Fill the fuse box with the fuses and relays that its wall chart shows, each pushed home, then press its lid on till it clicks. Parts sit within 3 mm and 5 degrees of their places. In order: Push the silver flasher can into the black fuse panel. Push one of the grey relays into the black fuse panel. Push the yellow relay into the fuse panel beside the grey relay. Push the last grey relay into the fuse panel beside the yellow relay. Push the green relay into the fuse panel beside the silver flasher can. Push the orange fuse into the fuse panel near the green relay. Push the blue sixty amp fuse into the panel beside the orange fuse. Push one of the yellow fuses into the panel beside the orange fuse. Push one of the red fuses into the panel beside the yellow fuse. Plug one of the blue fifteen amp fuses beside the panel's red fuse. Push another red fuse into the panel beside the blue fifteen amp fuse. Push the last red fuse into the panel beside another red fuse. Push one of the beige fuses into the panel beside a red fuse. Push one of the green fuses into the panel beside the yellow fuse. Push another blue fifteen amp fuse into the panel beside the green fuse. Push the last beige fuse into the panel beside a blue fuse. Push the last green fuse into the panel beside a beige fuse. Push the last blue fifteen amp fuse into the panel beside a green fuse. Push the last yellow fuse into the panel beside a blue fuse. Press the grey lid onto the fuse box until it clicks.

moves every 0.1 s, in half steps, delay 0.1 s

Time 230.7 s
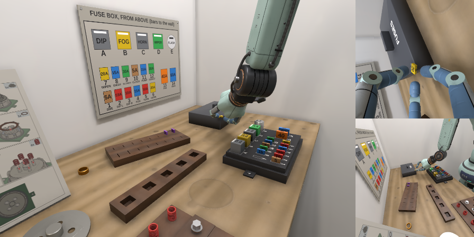C519 R541554416492556582467576445022t500481647i516510647m484510647e564435346

R500510494522476463500
R502508496518482467500
R500508498516484471500
R500504498513490479500
R500502498507496490500
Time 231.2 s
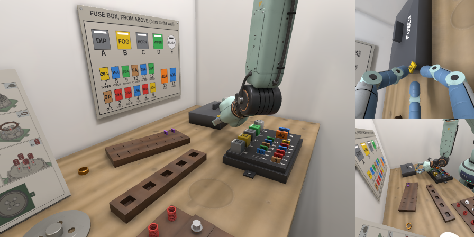C519 R541556415490544589503590456022t500481647i516510647m484510647e557442348

R500500500
hold
hold
R500502504
R499504510
R499504512
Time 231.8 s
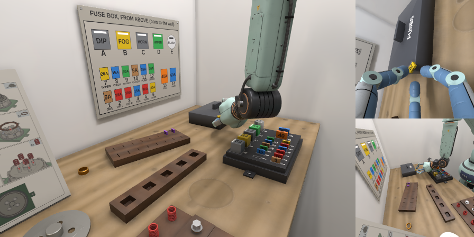C519 R541556416491543590505590458022t500481647i516510647m484510647e556443349

R499506512
R499506512
R499504514
R499504512
R499504512
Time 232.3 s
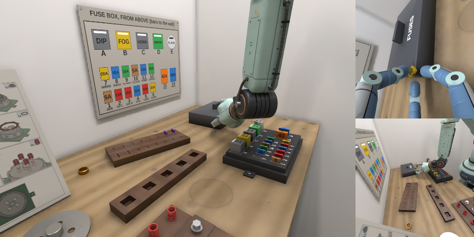C519 R540557419491543590505590458022t500481647i516510647m484510647e556445351

R500504508
hold
hold
Rt500505500i496497500m504497500
hold
Rt500506500i495497500m504497500
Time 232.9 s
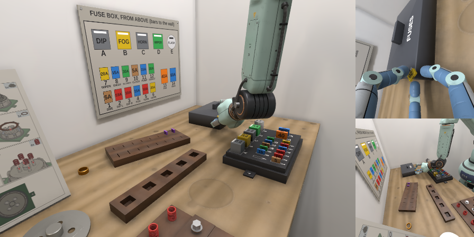C519 R540558420491543590505590458018t500483647i515509647m485509647e556446352

Rt500505500i495497500m505497500
Rt500501500i495497500
Ri497498500
Rt500506497i495497497m505497497
Rt500511495i491494494m509494494
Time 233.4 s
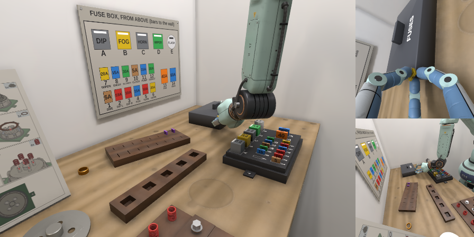C519 R540558420491543590505590458010t500485648i510506648m489506647e556446352

Rt500514493i487492491m513492491
hold
Rt500511495i491493494m510494494
Rm508494495
hold
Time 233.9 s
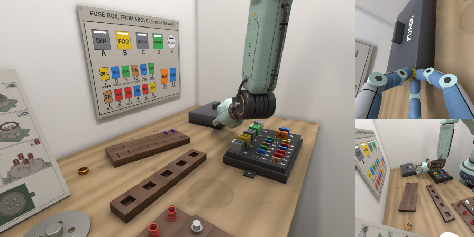C519 R540558420491543590505591458005t500488647i507505646m492505645e556446352

R500500500
R500496500
R500492498t500511494i493492494m508493495
R500488494
R500484492t500512494i496492496m504493497
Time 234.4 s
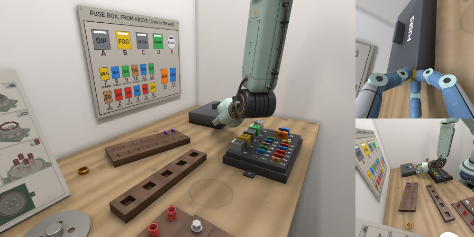C519 R540557420491543590505590458001t500488647i505505644m495505644e556445351

R501482490t500511494i492494494m508494494
R501482486498502502500
R501482484493506514500
R503486486487512523500m508494495
R500488496484518531500
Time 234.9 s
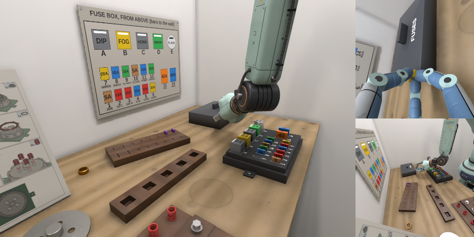C519 R541552417491544589500590456002t500488646i506505644m494505644e559440348

R500490502482520535500
R500490504478524537500
R500488506476528539500
R498490506475530543500
R500490506475534543500
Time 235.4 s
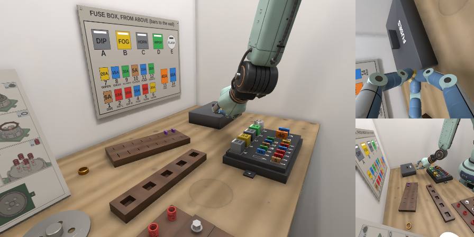C519 R541550417492558581458572444002t500488646i506505644m494505644e567431344

R500488506473538543500
R498488506471540544500
R500490508471544544500
R500492508471548542500
R500492508470552540500
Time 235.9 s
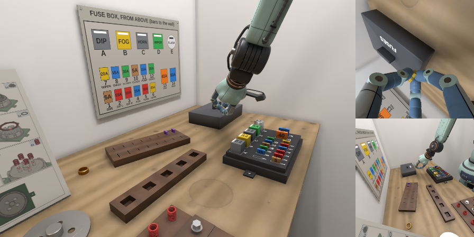C519 R540547418493574567416532456002t500488646i506505644m494505644e574426342

R500492508470552538500
R500492508472554536500
R500494508472556534500
R500496508472558530500
R498498506472560528500
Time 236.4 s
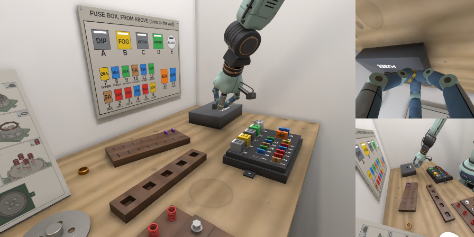C519 R540546419495586551400496496002t500488646i506505644m494505644e577425342

R498498506472560526500
R498498506473562524500
R500500506473562520500
R500502506473560516500
R500500506475558513500
